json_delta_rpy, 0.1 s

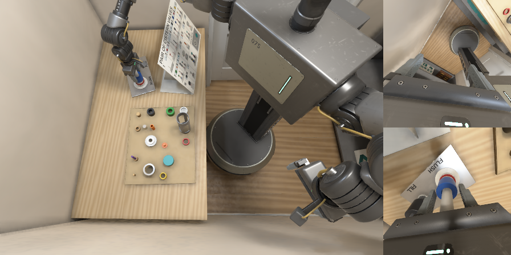R 408 -536 94, 0 0 -100, 73 68 0, 56. L 304 317 471, -11 0 -99, -23 -97 3, 110. Base. Camera 530 178 1045, -17 -29 -94, -79 62 -5

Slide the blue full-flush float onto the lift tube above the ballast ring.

{"right": {"grip": 0.55}}
